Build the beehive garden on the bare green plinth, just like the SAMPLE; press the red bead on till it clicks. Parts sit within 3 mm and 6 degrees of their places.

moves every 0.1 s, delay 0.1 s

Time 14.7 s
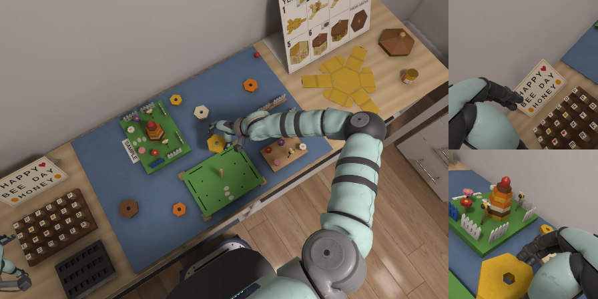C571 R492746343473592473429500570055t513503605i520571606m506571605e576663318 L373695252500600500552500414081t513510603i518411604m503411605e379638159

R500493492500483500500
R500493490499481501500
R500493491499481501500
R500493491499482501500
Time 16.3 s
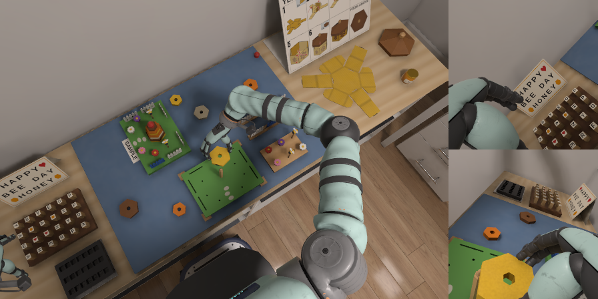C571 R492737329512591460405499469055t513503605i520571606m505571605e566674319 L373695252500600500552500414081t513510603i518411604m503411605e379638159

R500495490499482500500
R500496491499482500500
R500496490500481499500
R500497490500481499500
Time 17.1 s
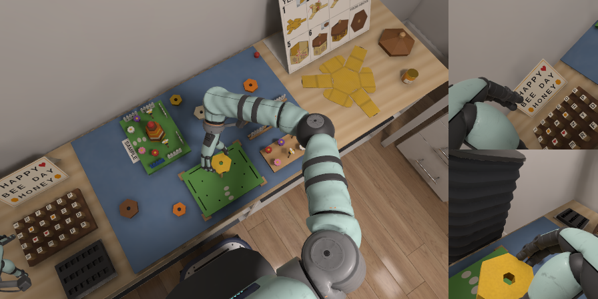C571 R492735321533590473437500422055t513503605i520571606m505571605e551675321 L373695252500600500552500414081t513510603i518411604m503411605e379638159

R501513494500489499500
R501508496500494499500
R501501498500498500500
hold
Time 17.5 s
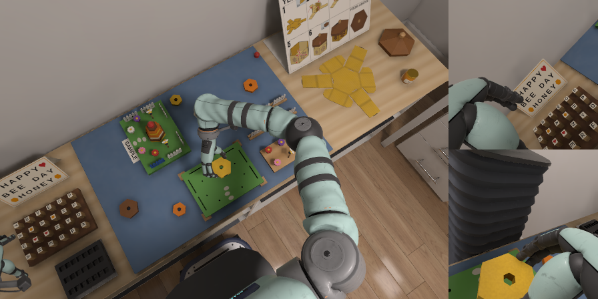C571 R492740319538590478451499413055t512503605i520571606m505571605e546677320 L373695252500600500552500414081t513510603i518411604m503411605e379638159

hold
R501504498502499502500
R501509497502499504500e503503499
R501512497501499503500
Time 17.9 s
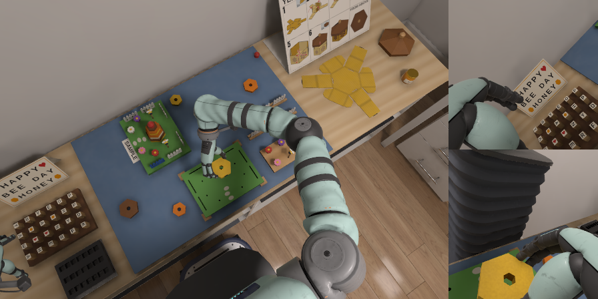C571 R492741319537590479452500412055t511503605i520571606m505571605e546678320 L373695252500600500552500414081t513510603i518411604m503411605e379638159

R501514498
R500521499t502514500
R501529500
R501532499
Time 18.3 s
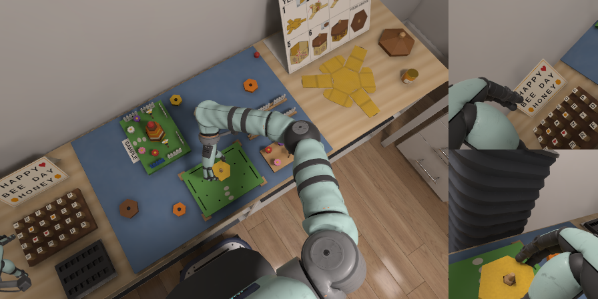C571 R492748318535591480453499412054t511504605i520569606m504571605e545682319 L373695252500600500552500414081t513510603i518411604m503411605e379638159

R501531498
R501525498501500501500
R501518499i499499499m501491498
R501509499
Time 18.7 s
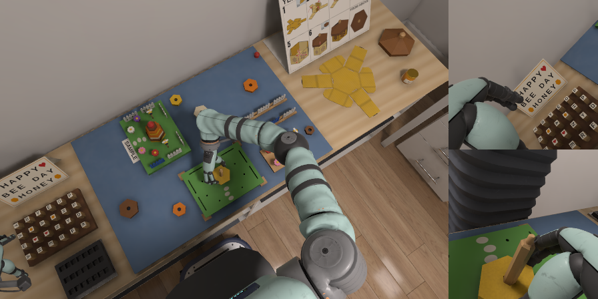C571 R492762318535592480453499412053t512504605i520568606m504572606e540690315 L373695252500600500552500414081t513510603i518411604m503411605e379638159

hold
hold
hold
Rt500507500i500499500m500496499
Rt499500500i500499500m500499500
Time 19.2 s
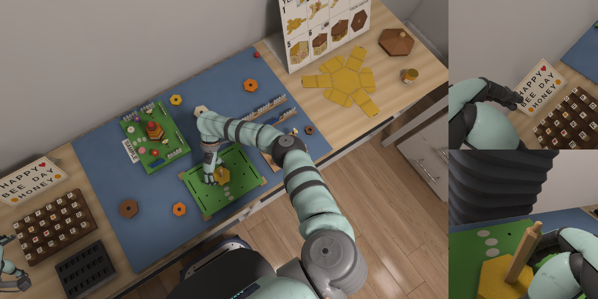C571 R492764318535592480453499412054t513503605i521568605m505572605e539691314 L373695252500600500552500414081t513510603i518411604m503411605e379638159

Rt500499500i500501500m500501500
Rt500499500i500502500m500502500
Rt500498500i500504500m500502500
Rt500498500i500505500m500503500
Rt500493500i499515501m500508500
Ri499517500
Rt500498500
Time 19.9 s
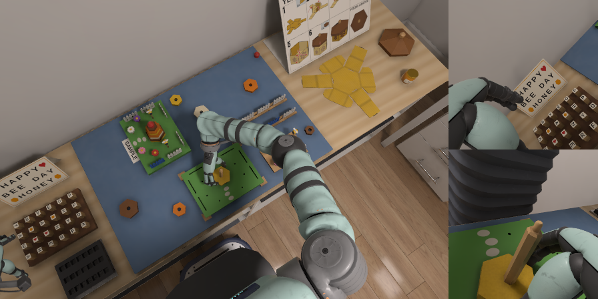C571 R492764318535592480453499412064t513499605i521573605m505576605e539691314 L373695252500600500552500414081t513510603i518411604m503411605e379638159

Rt500502500i500502500
R501493499i500498501
R501482499
R502473500
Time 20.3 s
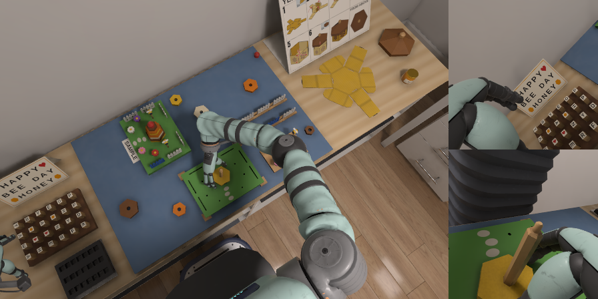C571 R492763318535592481453499412073t513497605i520583605m505581605e540691314 L373695252500600500552500414081t513510603i518411604m503411605e379638159

R502471500i500499500
R501470500
R500470499e506481508
R495472497499504500500
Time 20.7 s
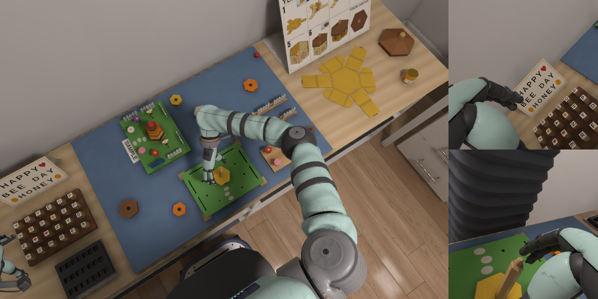C571 R492751318534592481453500412071t513497605i520581606m505581605e545684318 L373695252500600500552500414081t513510603i518411604m503411605e379638159

R486476495499511500500
R480482493500517501500
R477492491500518501500
R476499491500518501500
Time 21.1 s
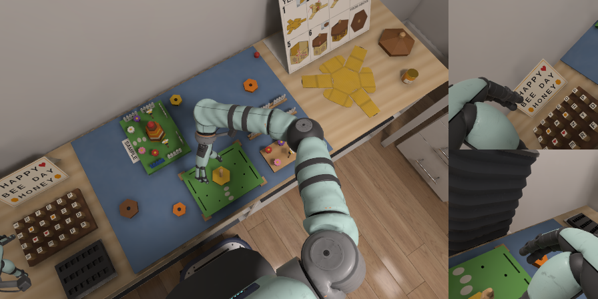C571 R486741316531592476440499420071t513497605i520581605m505581605e547678320 L373695252500600500552500414081t513510603i518411604m503411605e379638159

R476502491501519501500
R476503491501519501500
R477503490501518501500
R477504490501519501500
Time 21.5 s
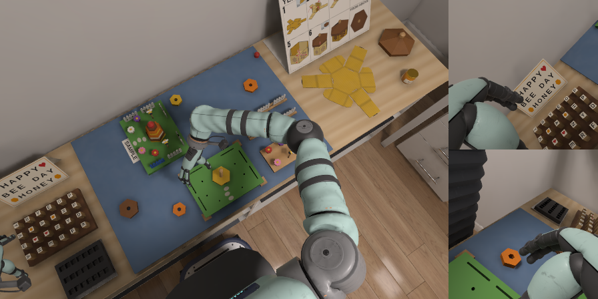C571 R475742312523592469420500440071t513497605i520581605m505581605e547680319 L373695252500600500552500414081t513510603i518411604m503411605e379638159

R476504491501519501500
R476504491501518502500e496502499
R476504490501518502500
R477504490501519501500
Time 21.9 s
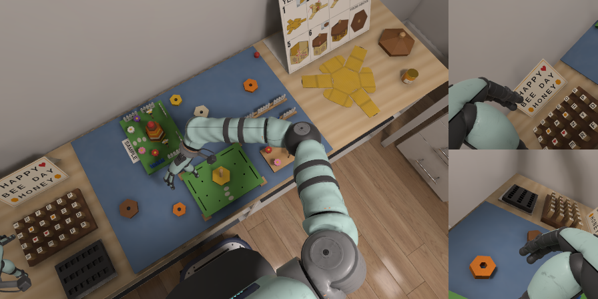C571 R463744308513593466407500464071t513497605i520581605m505581605e546682319 L373695252500600500552500414081t513510603i518411604m503411605e379638159

R477504491501519501500
R476504491502519501500
R476505490502519500500
R476505490501518500500
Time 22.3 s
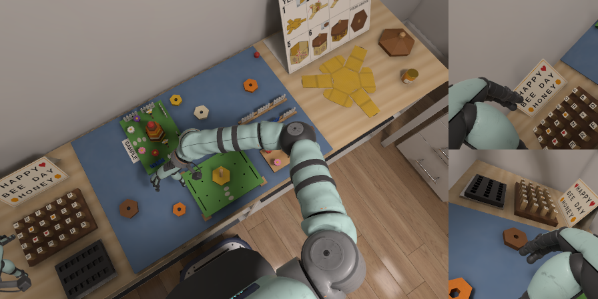C571 R452746304503594465400500492071t513497605i520581605m505581605e542681319 L373695252500600500552500414081t513510603i518411604m503411605e379638159

R476504490501518500500
R477504490502518500500
R477503489502518501500
R476503489501518501500
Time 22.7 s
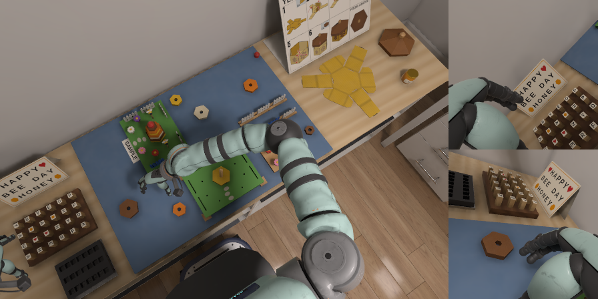C571 R440749300494594466402501520071t513497605i520581605m505581605e533677319 L373695252500600500552500414081t513510603i518411604m503411605e379638159

R476504490502519500500
R476504491502519500500
R475505491502519500500
R475508490502519500500
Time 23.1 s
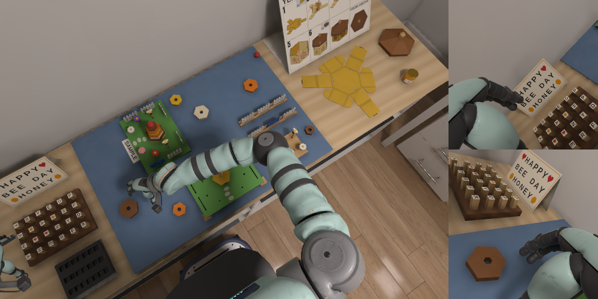C571 R429751296485594470411501546071t513497605i520581605m505581605e526686313 L373695252500600500552500414081t513510603i518411604m503411605e379638159

R476511490502519500500
R479516491502517500500
R484523493502513500500
R491520495501509500500
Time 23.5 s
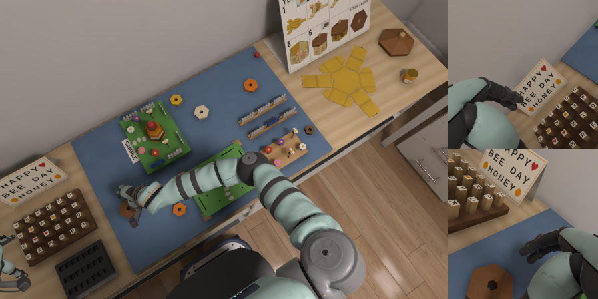C571 R418756292479595477427501568071t513497605i520581605m505581605e515696303 L373695252500600500552500414081t513510603i518411604m503411605e379638159

R498509497
hold
R502500500
hold
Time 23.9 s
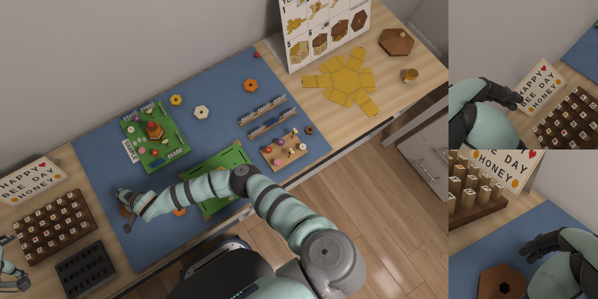C571 R415762291478595479433501574071t513497605i520581605m505581605e512700297 L373695252500600500552500414081t513510603i518411604m503411605e379638159

R501503500m501499500
R501509501t500506501i500497501m500496500
R501513501t500501500i500499500m500499500
R501514500t500507501i500496501m500497500
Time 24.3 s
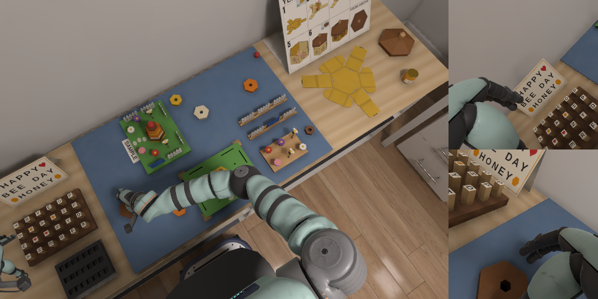C571 R415764292478595479432500574070t513498605i520581606m505580605e512701296 L373695252500600500552500414081t513510603i518411604m503411605e379638159

R502510500t500497499i500501499m500502500
Rt500497499
Rm500503500
R501500500m500503500
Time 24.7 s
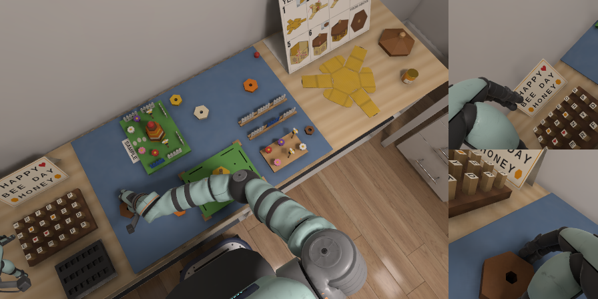C571 R415769292477595479433500574067t513499605i520580605m505579605e511703294 L373695252500600500552500414081t513510603i518411604m503411605e379638159

hold
R501500500500500500500m500503500
Rm500504500
hold
Rt500505500i500494500m499495500
hold
Rt500505500i500494500
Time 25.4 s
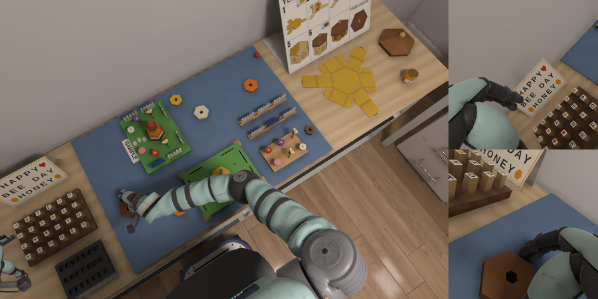C571 R415769292477595480433500574069t513499604i520580605m506580605e511703294 L373695252500600500552500414081t513510603i518411604m503411605e379638159

Rt500505500i500494500m500494501
R502499499t500505500i500494500
Rt500501500i500499500m500495501
Rm499495500
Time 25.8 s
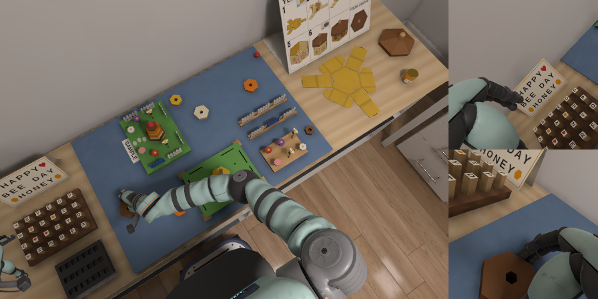C571 R415769292477595480433499574059t513504604i520573605m506577605e511703294 L373695252500600500552500414081t513510603i518411604m503411605e379638159

Rm499495500
Rm499495500
Rm500495500
hold
Rt500502500i500498500m500499500
Rt500508500i500496500m499498500
Rt501513500i500493500m499495500
Rt501516499i499492500m499493499
hold
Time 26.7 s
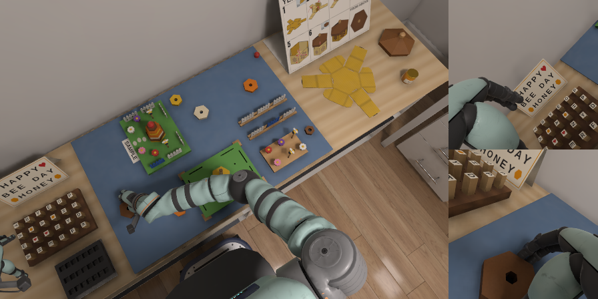C571 R415769292477595480433500574056t513505604i520573605m506574605e511703294 L373695252500600500552500414081t513510603i518411604m503411605e379638159

R505491500i499491500m499491499e502495506
R510477502e510491515
R521470507499501501500e521491522
R534470511499503501500e534493526
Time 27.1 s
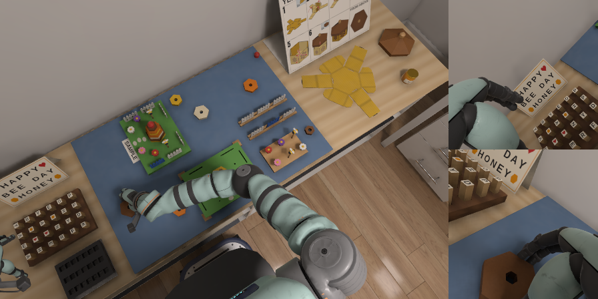C571 R418763293477595479433500574055t513505604i520572605m505573605e514701297 L373695252500600500552500414081t513510603i518411604m503411605e379638159

R543474514499503501500e542494525
R547479515499503501500e546494522
R548481515499503501500e546492519
R549482515498503500500e547490516
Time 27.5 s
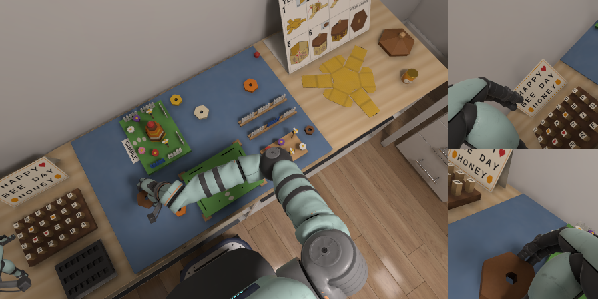C571 R437752299474594480437499577055t513505604i520572605m505572605e532699308 L373695252500600500552500414081t513510603i518411604m503411605e379638159

R549482516498503501500e548487513
R549482516499504501500e548483510
R549482516499504501500
R549482516499503501500
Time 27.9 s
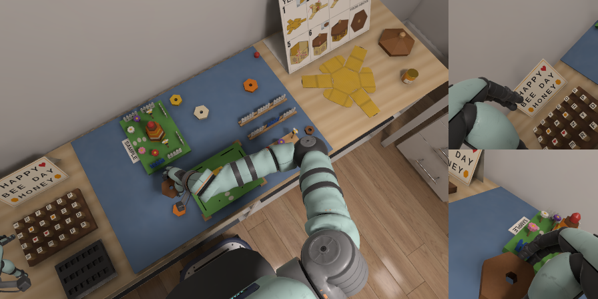C571 R458745306471594480441499581055t513504604i520572605m505572605e553693314 L373695252500600500552500414081t513510603i518411604m503411605e379638159

R548482515499503500500
R548482516499503500500
R549484516498503501500
R550487516498504501500t500516500m500493500e546464490
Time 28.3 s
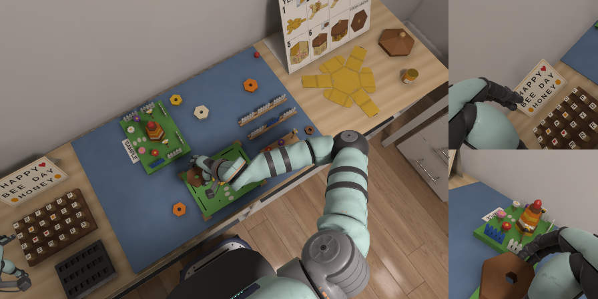C571 R479737313469593480445499583055t513504604i520572605m505572605e575683313 L373695252500600500552500414081t513510603i518411604m503411605e379638159

R543496513499503501500
R531511509500502501500
R518515506
R507507503
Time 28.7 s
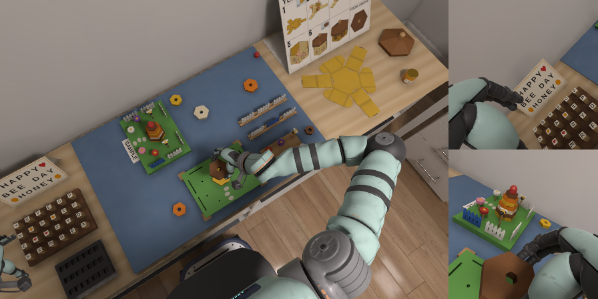C571 R495739318466592480448499586055t512505605i520572605m505573606e591673308 L373695252500600500552500414081t513510603i518411604m503411605e379638159

R502501500
hold
hold
R499502500502501495500
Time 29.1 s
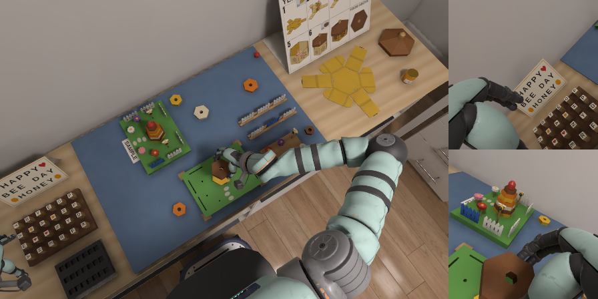C571 R496740318466592480448499586055t512505605i520572605m505573606e592674307 L373695252500600500552500414081t513510603i518411604m503411605e379638159

R499507500504502492500
R499509500504501494500
R500511500
R501518499
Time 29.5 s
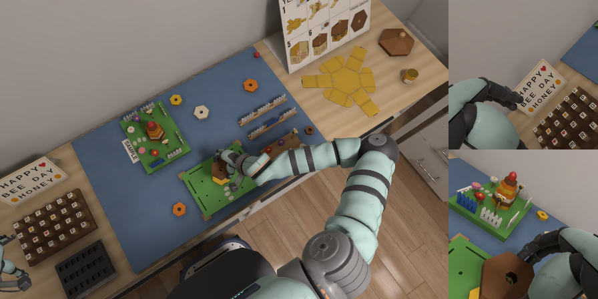C571 R495744319474595485450500586055t512505605i520572605m505573606e589677308 L373695252500600500552500414081t513510603i518411604m503411605e379638159

R501525499
R501528499
R501528500
R501522500
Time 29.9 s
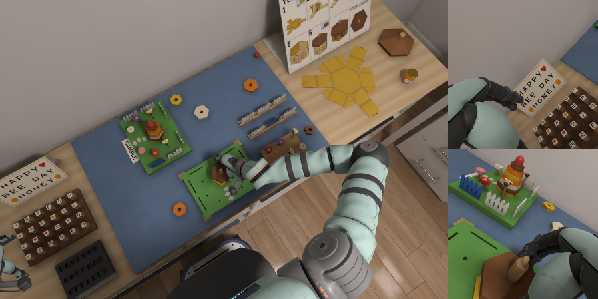C571 R495756319474595485450500586055t512505605i520572605m505573606e588684307 L373695252500600500552500414081t513510603i518411604m503411605e379638159

R501515499
R501507499
hold
hold
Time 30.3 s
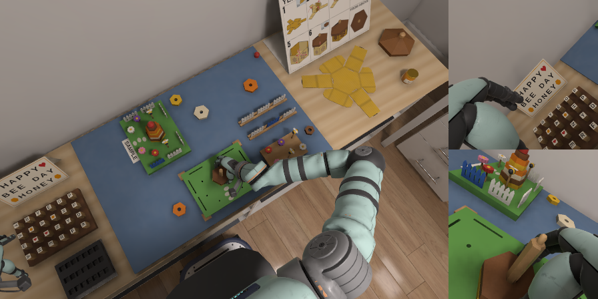C571 R495762319474595485450500586055t512505605i520572605m505573606e587689305 L373695252500600500552500414081t513510603i518411604m503411605e379638159

Rt500508500i500496500m500496499
Rt500499500i500499500m500499500
Ri500501500m500501500
Rt500499500i500502500m500502500
Rt500499500i500503500m500503500
Rt500498500i500503500m500503500
Rt500494500i500507500m500507500
Rt500495500
R500499499
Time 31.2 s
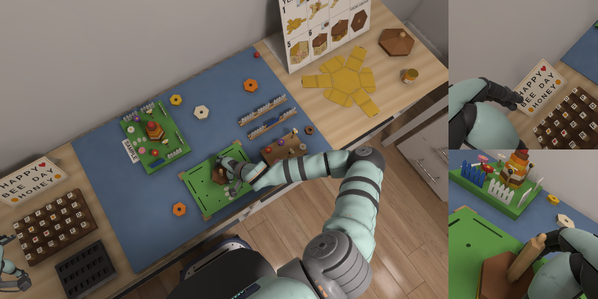C571 R496762319474595485450500586068t512499605i520579605m506579606e587689305 L373695252500600500552500414081t513510603i518411604m503411605e379638159

hold
hold
hold
L501491499
R501497500e499496503 L501484499
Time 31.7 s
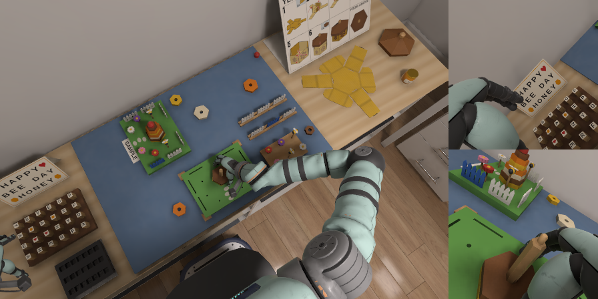C571 R495762319474595485450500586072t512497605i520581605m506582605e586689305 L373694252500600500552500414081t513510603i518411604m503411605e379638159

R501488500 L501482499
R501478499 L501483499
R500474499 L501489499
R500473500
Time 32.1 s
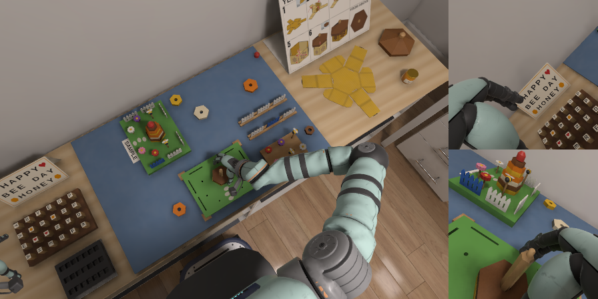C571 R495756319474595485450500586072t512497605i520581605m506582605e587686306 L373687252500600500552500414081t513510603i518411604m503411605e380636158

R500469501
R499465504500498500500
R496462514500495499500
R493461524500491499500e493461513
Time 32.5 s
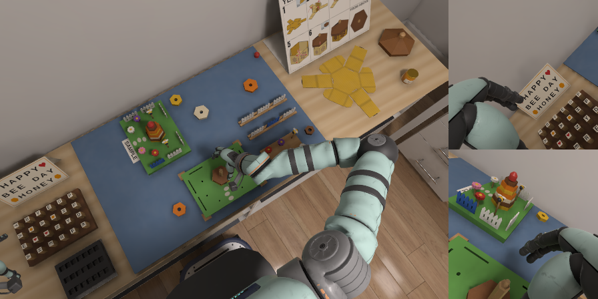C571 R495742321475596485448500585072t512497605i520581605m506582605e589677308 L373687252500600500552500414081t513510603i518411604m503411605e380636158

R490463531501489499500
R489465535501488498500
R489466536501487498500
R489467537502487499500 L501498499
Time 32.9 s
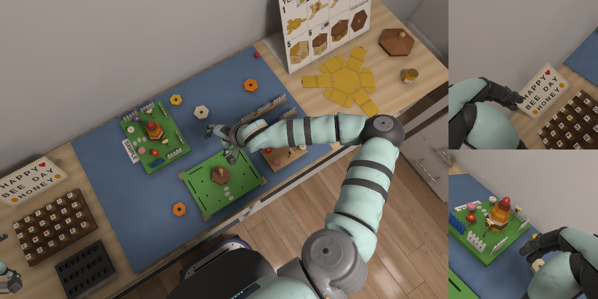C571 R490726335480596482434501575072t512497605i520581605m506582605e585661314 L373687252500600500552500414081t513510603i518411604m503411605e380636158

R489467537502487499500
R489467536502487498500
R488467536502487498500
R488468536502487499500
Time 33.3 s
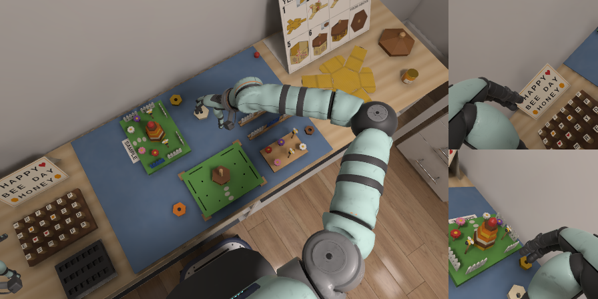C571 R485712352486597481420501560072t512497605i520581605m506582605e577653317 L373687252500600500552500414081t513510603i518411604m503411605e380636158

R488468536502486499500
R488467536503486499500
R489468536503487500500
R489469535503488500500
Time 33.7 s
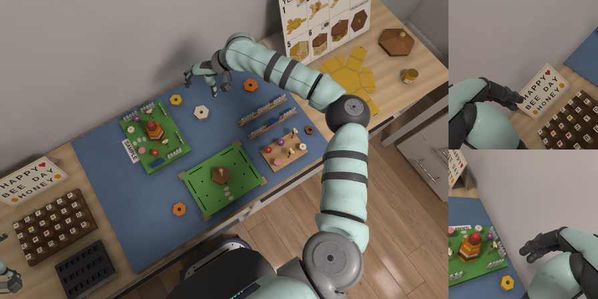C571 R480698369492598481409500542072t512497605i520581605m506582605e564653322 L373687252500600500552500414081t513510603i518411604m503411605e380636158

R490471532503489499500
R492476526503491499500
R496487513502495499500
hold
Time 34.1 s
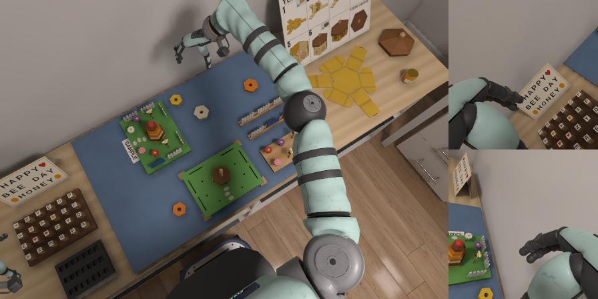C571 R476687382494598483404499527072t512497605i520581605m506582605e540651323 L373687252500600500552500414081t513510603i518411604m503411605e380636158

hold
hold
hold
hold
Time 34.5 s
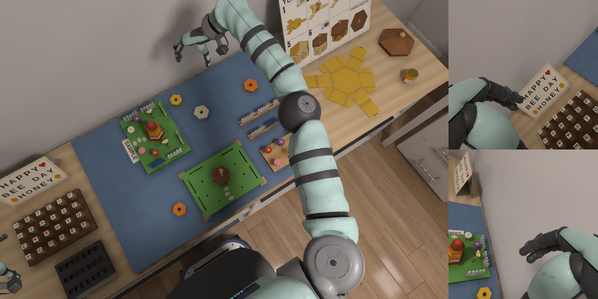C571 R476687382495599483404500527072t512497605i520581605m506582605e537651323 L373687252500600500552500414081t513510603i518411604m503411605e380636158

L500498500
hold
R501499498
L502498498
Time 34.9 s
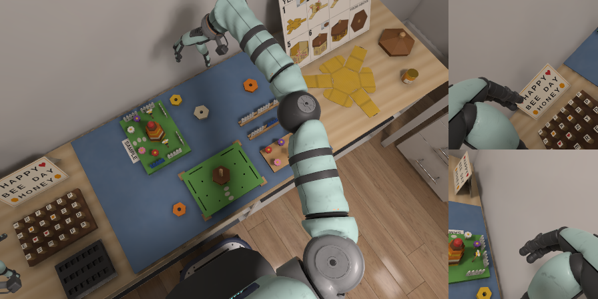C571 R476687382496599483404500527072t512497605i520581605m506582605e537651323 L373687252500600500552500414081t513510603i518411604m503411605e380636158

hold
R502499499
R501501499 L501500500
R501505499e497510501 L500504500e498507503
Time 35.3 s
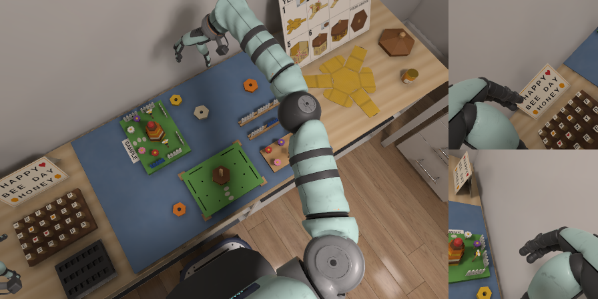C571 R476688382495599483404500527072t512497605i520581605m506582605e537651323 L373687252500600500552500414081t513510603i518411604m503411605e380635158

R501511499e499520502 L500511500e498513502
R501517499e501525503 L501517500e498517502
R501520499e501526504 L501519500e499518503
R501518499499500500500e501524504 L501517499e499517502
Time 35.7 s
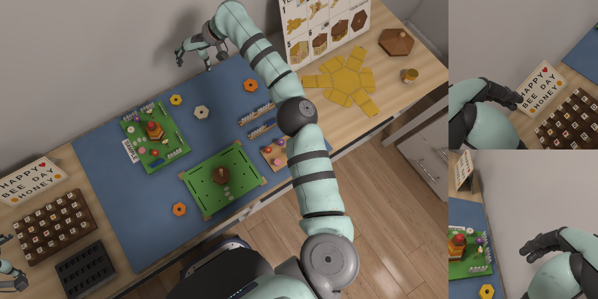C571 R476694382496599483404500527072t512497605i520581605m506582605e538658324 L373693252500600500552500414081t513510603i518411604m503411605e380640158

R501518499e502525505 L501517499500500500500e499518502
R501519499e503528505 L501519499e499519503
R501519499e503528505 L501519499e499518503
R501517499e503525505 L501517499e499517503
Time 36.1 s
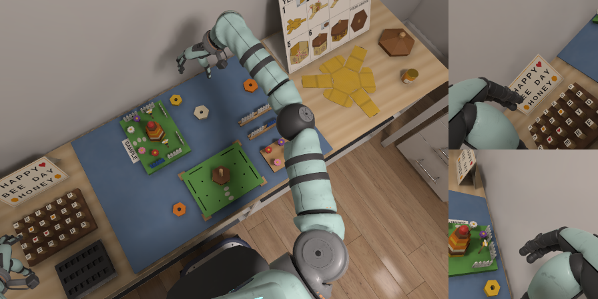C571 R476704382496598483404501527072t512497605i520581605m506582605e540670326 L373703252500600500552500414081t513510603i518411604m503411605e380648158

R501517498e503525505 L501517499e499517503
R502517498e503525505 L501517499e499515503
R501515499e502522505 L501515499e500513503
R501516499e501523505 L501516499e500514503
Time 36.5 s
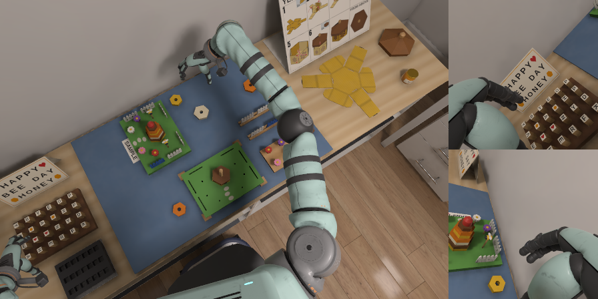C571 R476712382496598483404501527072t512497605i520581605m506582605e542682328 L373711252500600500552500414081t513510603i518411604m503411605e380654159

R501517499e502524505 L501516499e500514503
R501516499e502523505 L501515500e501513504
R501516499e502523506 L501517499499500499500e502512504
R501517499e502525506 L501518498e503512504
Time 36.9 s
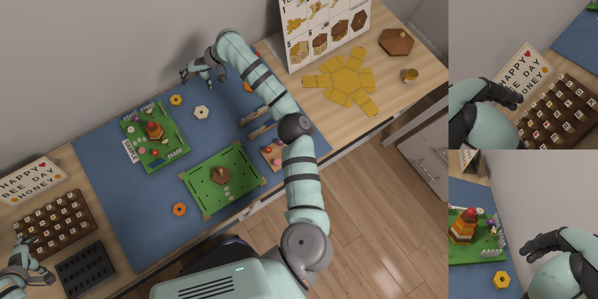C571 R476720382496598483404501527072t512497605i520581605m506582605e544692330 L373719253500600499552499414081t513510603i518411604m503411605e381659159

R501517499e502526506 L501517499500500500500e504511504
R502517499e503526506 L501517499e505509504
R502516498e503525506 L501517498e507507505
R501514498e502524507 L501514498e509505505
